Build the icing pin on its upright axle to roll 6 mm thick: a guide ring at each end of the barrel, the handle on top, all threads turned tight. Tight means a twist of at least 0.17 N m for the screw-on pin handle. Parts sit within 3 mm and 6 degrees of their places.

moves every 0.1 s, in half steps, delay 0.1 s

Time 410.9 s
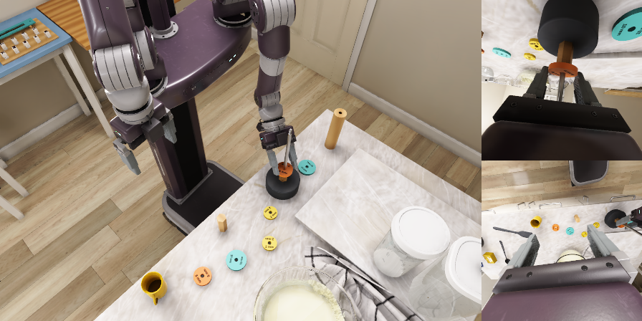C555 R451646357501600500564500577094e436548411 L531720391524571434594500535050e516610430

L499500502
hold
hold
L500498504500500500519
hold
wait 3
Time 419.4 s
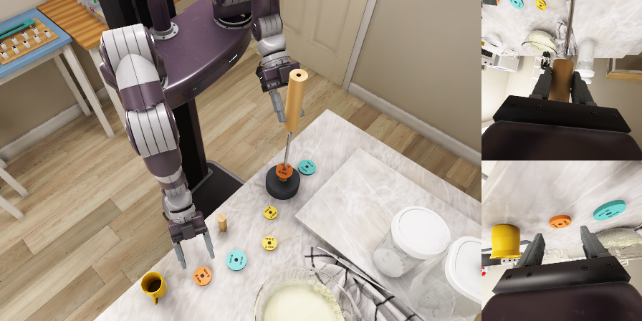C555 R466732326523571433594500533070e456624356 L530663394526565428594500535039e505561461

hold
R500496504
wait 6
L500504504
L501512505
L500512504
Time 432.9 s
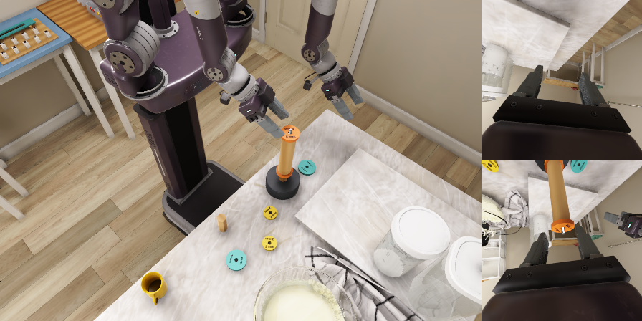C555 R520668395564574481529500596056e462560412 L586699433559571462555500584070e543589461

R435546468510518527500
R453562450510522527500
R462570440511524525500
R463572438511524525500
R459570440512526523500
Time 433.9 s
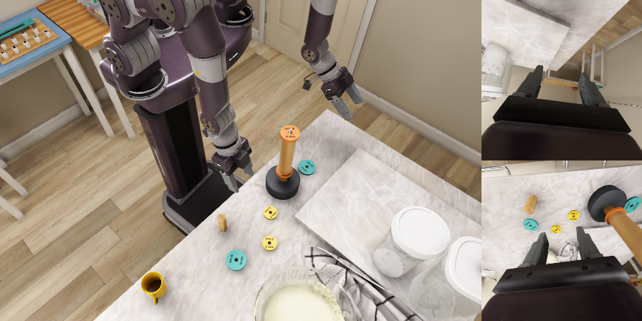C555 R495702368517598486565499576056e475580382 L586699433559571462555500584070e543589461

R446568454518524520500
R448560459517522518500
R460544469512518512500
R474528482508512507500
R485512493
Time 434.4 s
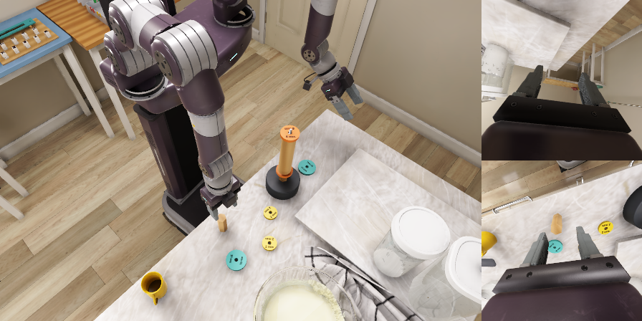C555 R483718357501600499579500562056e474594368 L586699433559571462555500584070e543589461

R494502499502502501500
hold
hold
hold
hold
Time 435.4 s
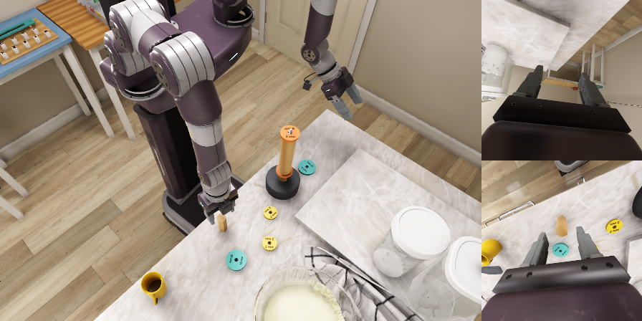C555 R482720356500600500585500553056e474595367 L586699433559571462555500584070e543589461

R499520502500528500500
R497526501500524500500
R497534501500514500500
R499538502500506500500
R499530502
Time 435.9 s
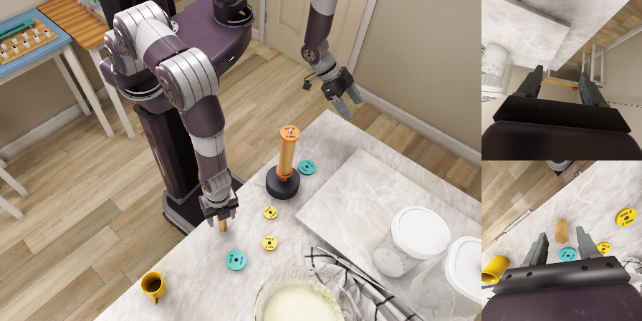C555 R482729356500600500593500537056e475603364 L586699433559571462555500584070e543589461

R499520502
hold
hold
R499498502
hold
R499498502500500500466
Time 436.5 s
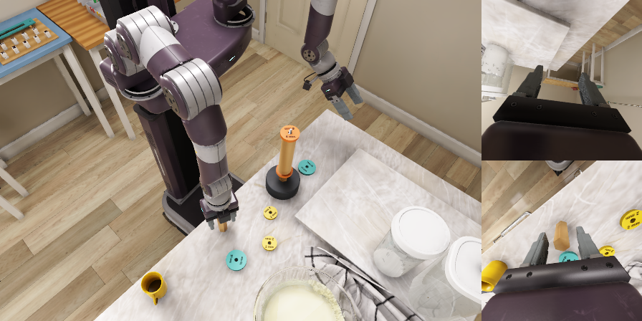C555 R482732356500600500593500537056e476606364 L586699433559571462555500584070e543589461

hold
hold
hold
hold
R499488502500500500496
R501474503
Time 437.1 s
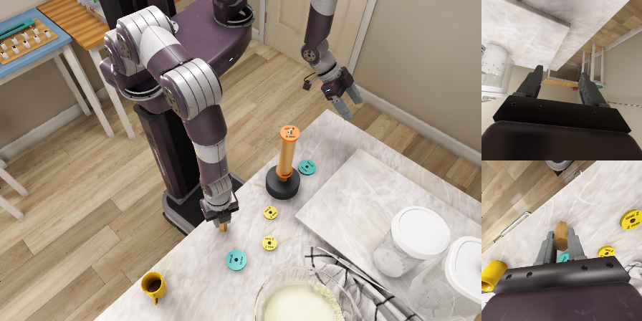C555 R482731356500600501593500537025e476605364 L586699433559571462555500584070e543589461

R507454504500498500500
R515436507500494500500
R529424510500486500500
R542422516502476501500
R547424519502464501500
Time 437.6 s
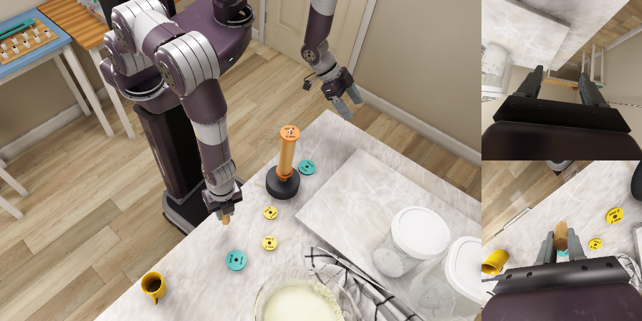C555 R487715357500600500590500544025e476590372 L586699433559571462554500584070e543589461

R547428519501452498500 L499498502
R544434517501440498500
R538442518502434501500
R529454518502434501500
R526458516501432498500
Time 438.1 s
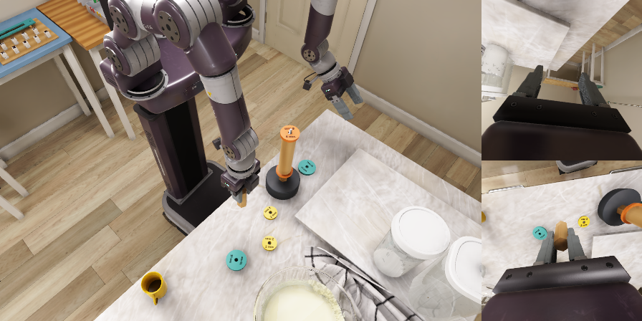C555 R499698362500600500556500583025e477578383 L586699433559571462554500584070e543589461

R524462514501432498500
R522464513500432500500
R522464513500432500500
R521464515500432500500
R521464515500432500500
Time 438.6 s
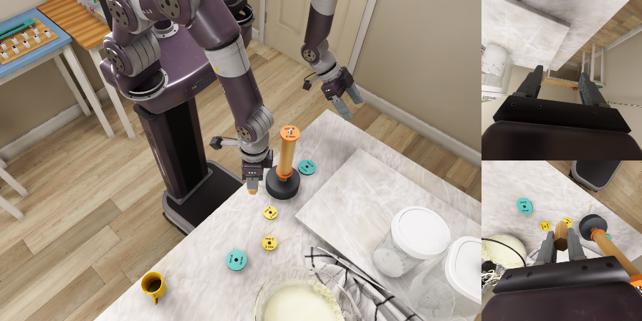C555 R506688366500600501493499600025e476572389 L586699433559571462554500584070e543589461

R521464515501434498500
R520466517501432498500
R518466516500432500500
R518466516500432500500
R520466517500434500500
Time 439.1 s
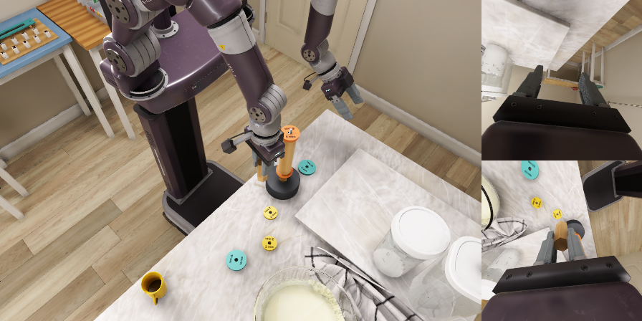C555 R512678371500600500433500575025e475567394 L586699433559571462554500584070e543589461

R519464519500434500500
R519464519501432498500
R519466519501432498500
R517466518500434500500
R517464518500432500500
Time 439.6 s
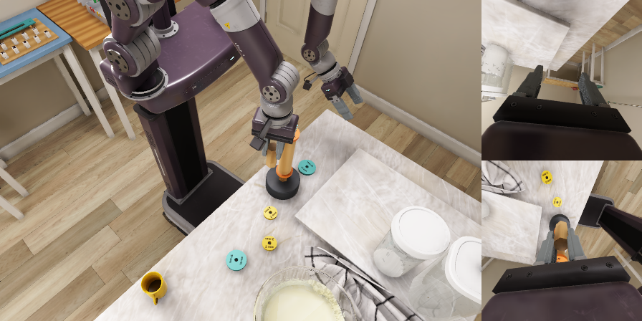C555 R518669376500600500402500519025e474564399 L586699433559571462554500584070e543589461

R518464520500432500500
R517466522502432501500
R518466520502432501500
R518470520501434498500
R516476524501434498500
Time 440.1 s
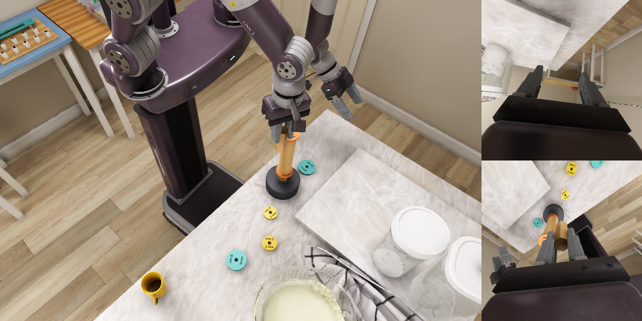C555 R523659381500600500411500454025e473561404 L586699433559571462554500584070e543589461

R519482526501434498500
R519490526500440500500
R513496522500456500500
R508498514501474498500
R503498507501488498500
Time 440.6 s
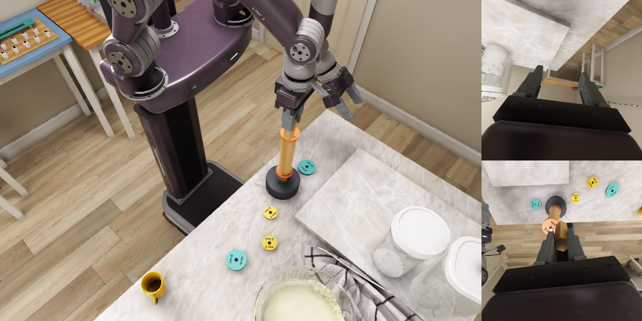C555 R528656387500600500446500416025e474561406 L586699433559571462554500584070e543589461

R499498502500496500500
R496498500
hold
hold
hold
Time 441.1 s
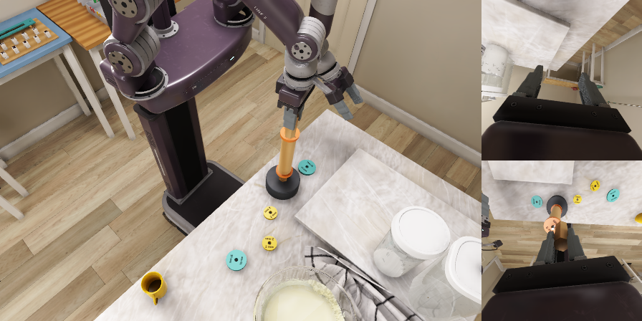C555 R528656388500600501449500414025e474561406 L586699433559571462555500584070e543589461

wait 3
R501502517
R505506534
R505504534
R503502525
R499502513
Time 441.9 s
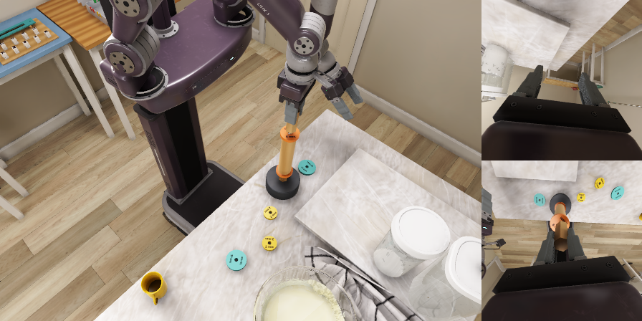C555 R530657394500600500448500414025e475562409 L586699434559571462554500584070e543589461

R498502503
R498502499
R497504498
R496506500
R496510502
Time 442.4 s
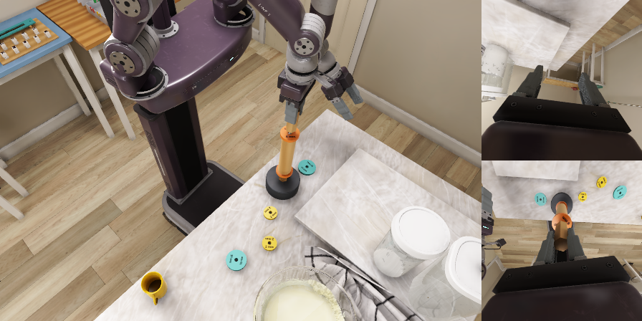C555 R530659394500600501448501414025e476562409 L586699433559571462555500584070e543589461

R497512501
R497512501
R497506501
hold
hold
R497500501500546500500
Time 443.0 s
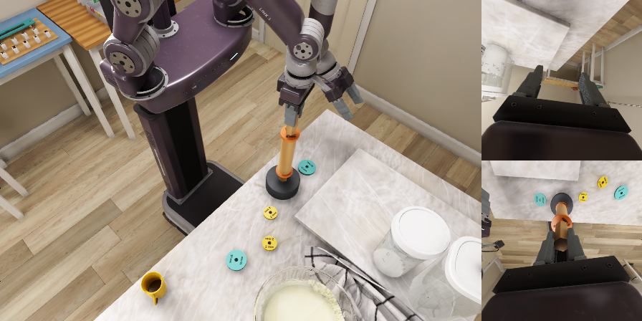C555 R530661394500600500448500414025e477563409 L586699433559571462555500584070e543589461

R497500501500592500500
R497500501500608500500
R497500501500608500500
R497500501500608500500
R497500501500608500500
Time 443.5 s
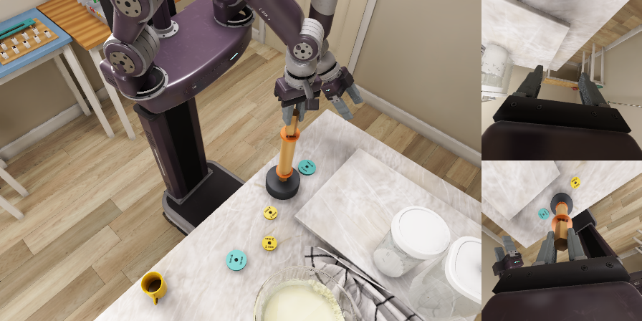C555 R530661394500600500401500484025e477563409 L586699433559571462555500584070e543589461

R497500501500606500500
R497500501500608500500
R497500501500608500500
R497500501500608500500
R497500501500608500500
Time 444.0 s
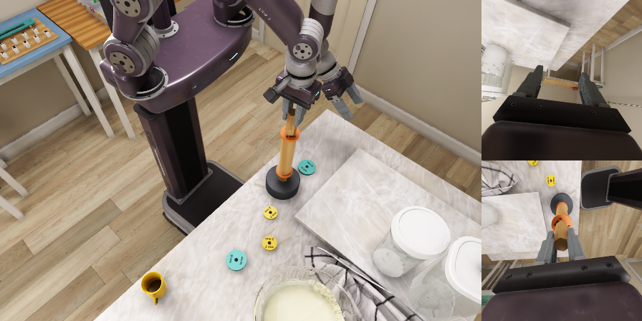C555 R530661394500600500428500570025e477563409 L586699433559571462555500584070e543589461

R499500502500608500500
R499500502500608500500
R497500501500608500500
R497500501500608500500
R497500501500608500500
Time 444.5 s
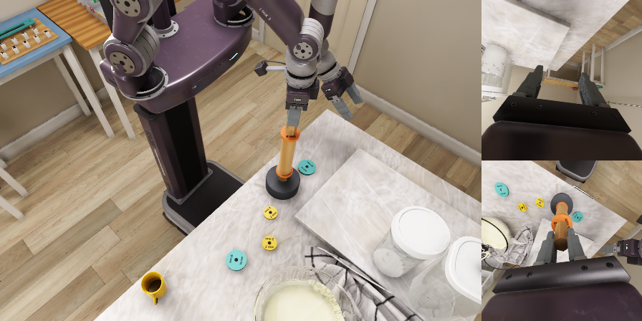C555 R530661394500600500534500594025e477563409 L586699433559571462555500584070e543589461

R497500501500608500500
R497500501500608500500
R497500501500608500500
R497500501500608500500
R497500501500608500500
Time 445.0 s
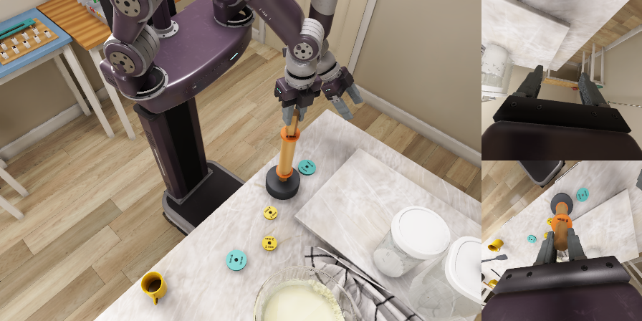C555 R530661394500600500598500519025e477563409 L586699433559571462555500584070e543589461

R497500501500608500500
R497500501500608500500
R497500501500608500500
R496500500500608500500
R497500501500608500500
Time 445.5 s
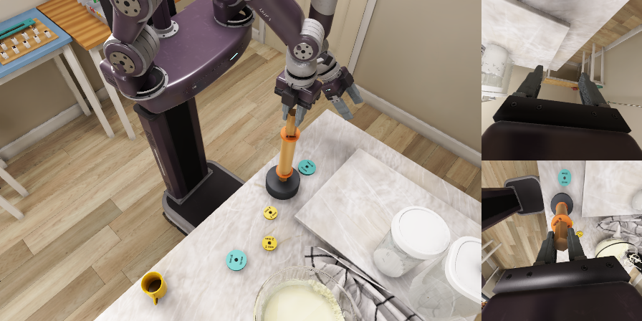C555 R530661394500600500566500425025e477563409 L586699433559571462555500584070e543589461

R497498501500608500500
R497498501500600500500
R497498501500562500500
hold
hold
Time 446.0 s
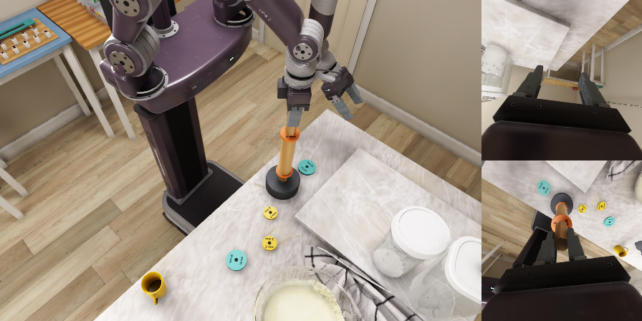C555 R530662394500600500492500400025e477563409 L586699433559571462555500584070e543589461

hold
R497498501500500500513
hold
hold
hold
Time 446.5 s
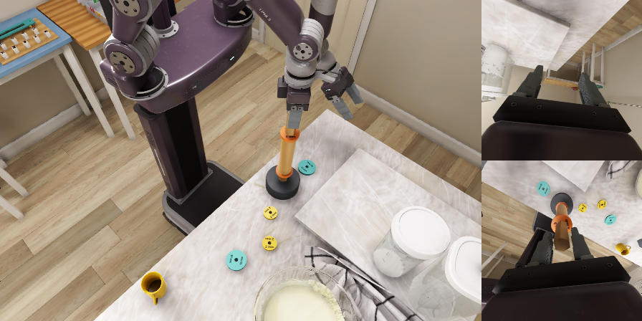C555 R530661394500600500492500400038e477563409 L586699433559571462555500584070e543589461

R497500501500476500500
R497500501500434500500
R497498501500406500500
R497498501501396498500
R497498501501394498500
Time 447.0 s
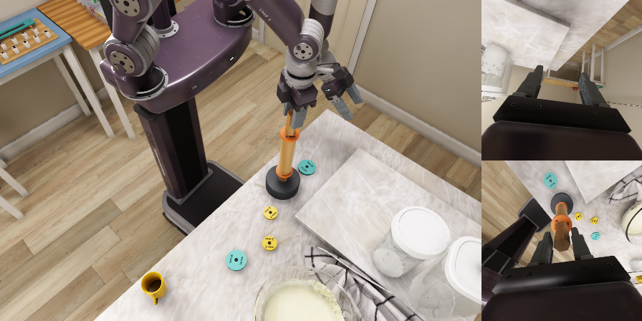C555 R530662394500600500553500415038e477563409 L586699433559571462555500584070e543589461

R497498501500396500500
R497498501500396500500
R497500501500394500500
R497498501500396500500
R497498501500396500500
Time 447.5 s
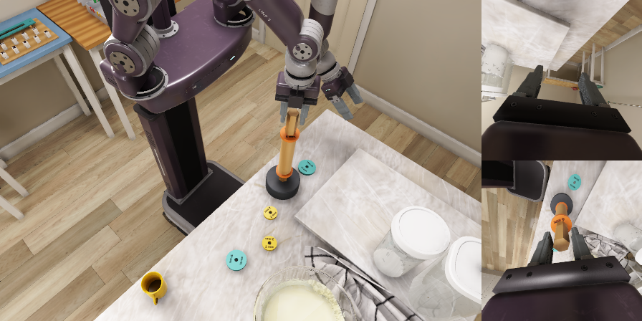C555 R530662394500600500600500500038e477563409 L586699433559571462555500584070e543589461

R497498501500396500500
R497498501500394500500
R497498501500396500500
R498500499500396500500
R498500499500396500500
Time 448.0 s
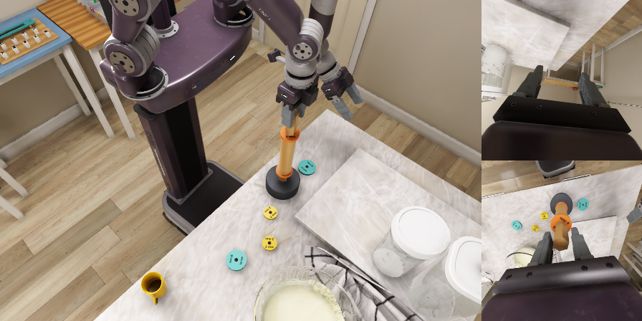C555 R530662394500600500554499584038e477563409 L586699433559571462555500584070e543589461

R496498500500396500500
R496498500500396500500
R497498501500396500500
R497498501500396500500
R497498501500394500500
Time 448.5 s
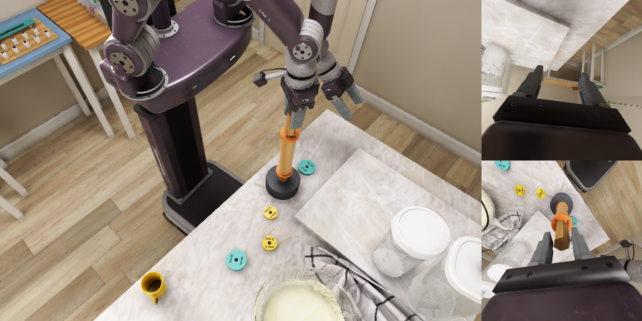C555 R530662394500600501457500590038e477564409 L586699433559571462555500584070e543589461

R497498501500396500500
R497498501500396500500
R497498501500396500500
R497498501500396500500
R497498501500396500500
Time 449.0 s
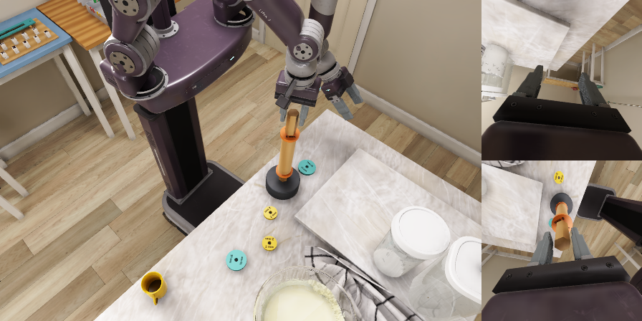C555 R530662394500600501401500512038e477564409 L586699433559571462555500584070e543589461

R497498501501396498500
R497498501501420498500
R497498501500462500500
hold
hold
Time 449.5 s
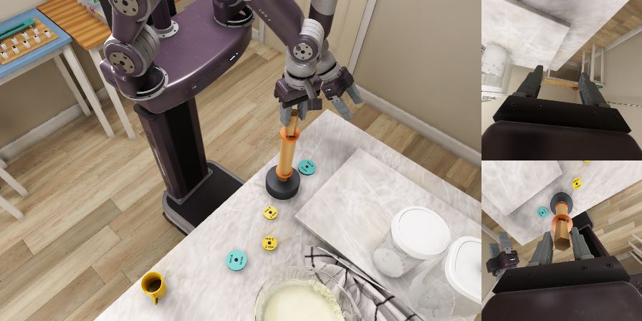C555 R530661394500600501410500457038e477564409 L586699433559571462555500584070e543589461

R497500501500500500484
hold
hold
hold
R497498501500508500496
R497498501500546500500
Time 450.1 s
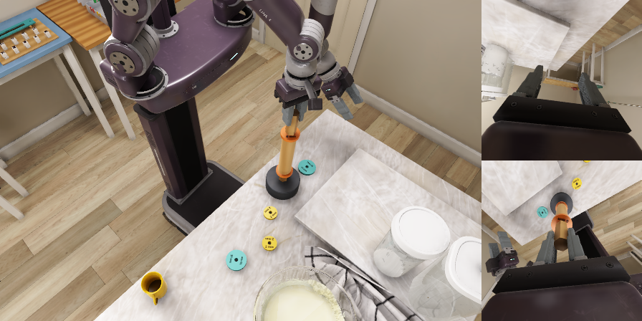C555 R530662394500600501410500457025e477564409 L586699433559571462555500584070e543589461

R497498501500584500500
R497498501500602500500
R497498501500604500500
R497498501500604500500
R497498501500604500500
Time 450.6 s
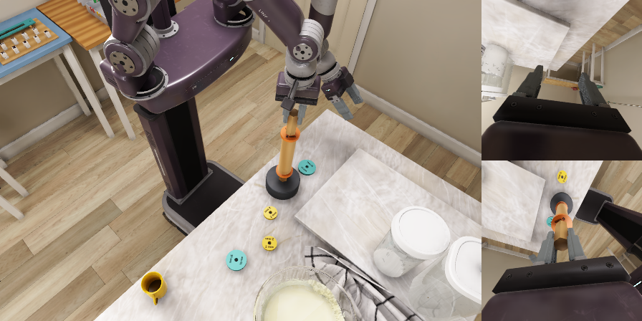C555 R530662394500600501404500529025e477564409 L586699433559571462555500584070e543589461

R497498501499604502500
R497498501499604502500
R497498501500604500500
R497498501500606500500
R497498501500606500500
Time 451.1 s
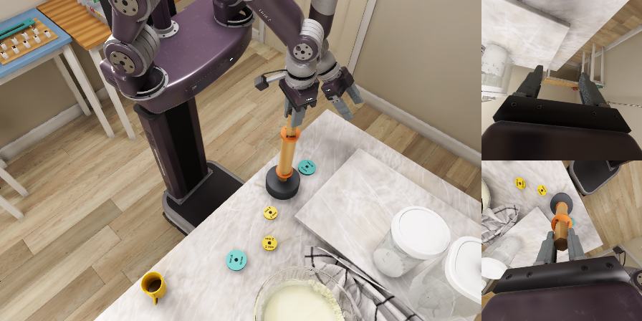C555 R530662394500600501483500599025e477564409 L586699433559571462555500584070e543589461

R497498501500604500500
R497498501500604500500
R497498501500606500500
R497498501500606500500
R497498501500604500500
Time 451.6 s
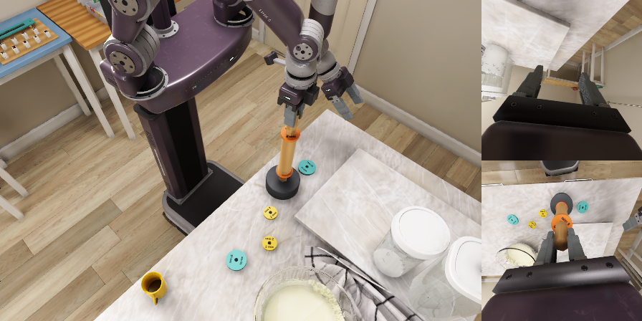C555 R530662394500600500568500574025e477564409 L586699433559571462555500584070e543589461

R497498501500604500500
R496498500500604500500
R495498501500606500500
R496498502500606500500
R497496501500604500500
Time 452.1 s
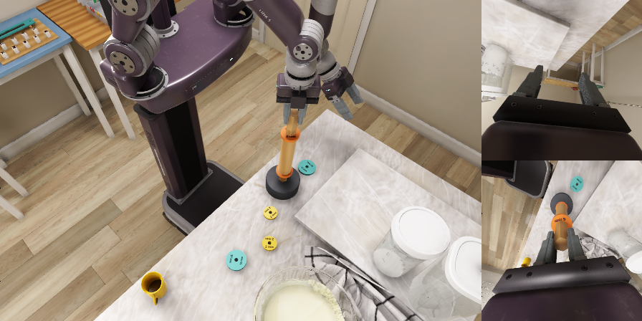C555 R530662394500600500596500472025e477564409 L586699433559571462555500584070e543589461

R497496501500604500500
R497496501500604500500
R497496501500604500500
R497496501500606500500
R497496501500598500500
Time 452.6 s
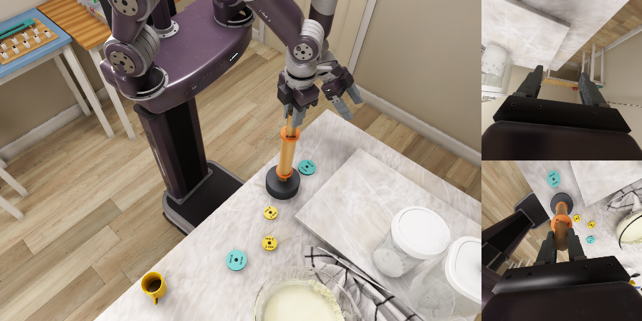C555 R530662394500600500538500407025e477564409 L586699433559571462555500584070e543589461

R497496501500560500500
hold
hold
hold
hold
hold
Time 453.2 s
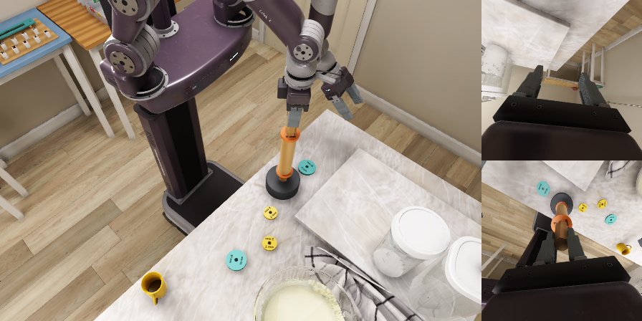C555 R530662394500600501492501400025e477564409 L586699433559571462555500584070e543589461

R496494502
hold
hold
Re504490498
hold
hold
